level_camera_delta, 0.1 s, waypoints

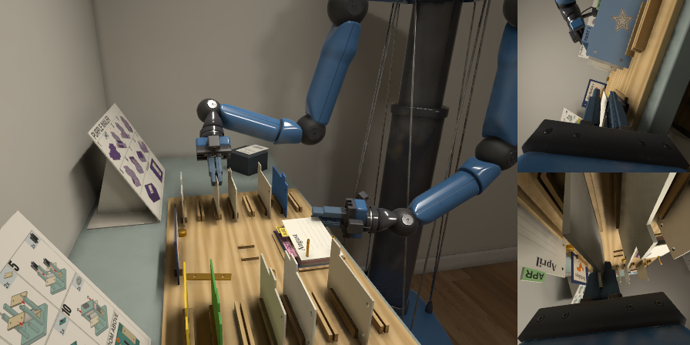R -110 364 889, 15 70 -70, 98 0 20, 6. L 156 438 830, -100 -3 8, -2 99 13, 16. Base. Camera 489, 0 36 93, 100 -1 0

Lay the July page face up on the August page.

R491427460491512488494 L507489528499500501500 B500500500
